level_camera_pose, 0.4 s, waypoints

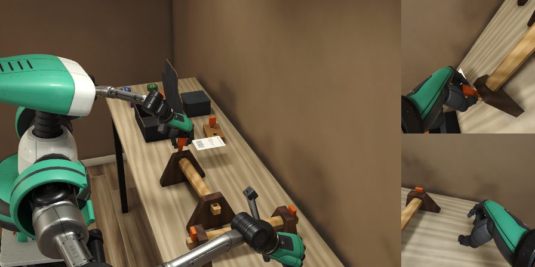R 199 835 818, -3 93 38, 100 0 7, 34, tips 16 13 125, 15 80 125, 6 44 75, -10 40 66, -21 39 60. L -66 875 1411, -7 97 25, -98 -2 -21, 14, tips 22 -26 124, 15 -63 124, 6 -47 63, -10 -43 55, -22 -42 51. Base. Camera 1022, 0 51 86, 100 0 0
R550709455497593538600500507034t500500500i500500500m500500500r500500500l500500500 L483719603493597525402498479014t500500500i500500500m500500500r500500500l500500500 B500500500

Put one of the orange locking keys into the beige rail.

R550708455497593537600500507034i500501500r500501500 L483720603492597525402497479000t496470489i504524490m500502499l501501500
